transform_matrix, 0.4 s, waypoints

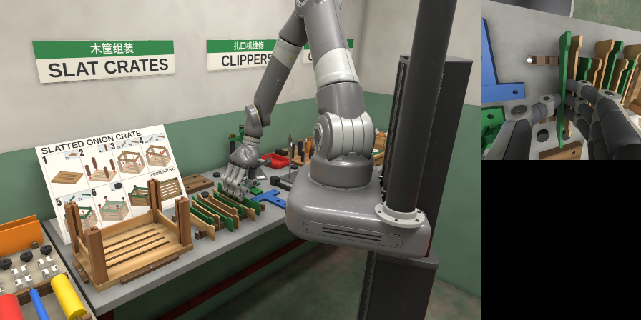R 389 -210 55, 15 26 -95, 49 82 30, 1, tips 0 -11 175, 30 14 177, 0 14 178, -30 14 177. Base. Camera 54 801 570, 29 -89 -34, -95 -31 0
matrix: -0.857 0.492 0.154 0.389 0.516 0.817 0.259 -0.210 0.002 0.302 -0.953 0.055; gripper: 0.001; thumb: 0.000 -0.011 0.175; index: 0.030 0.014 0.177; middle: 0.000 0.014 0.178; ring: -0.030 0.014 0.177
base: 0.000 0.000 0.000

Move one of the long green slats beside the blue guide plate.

matrix: -0.859 0.505 0.085 0.386 0.512 0.847 0.146 -0.213 0.001 0.169 -0.986 0.070; gripper: 0.000; thumb: 0.000 0.001 0.169; index: 0.030 0.008 0.175; middle: 0.000 0.008 0.176; ring: -0.030 0.009 0.175
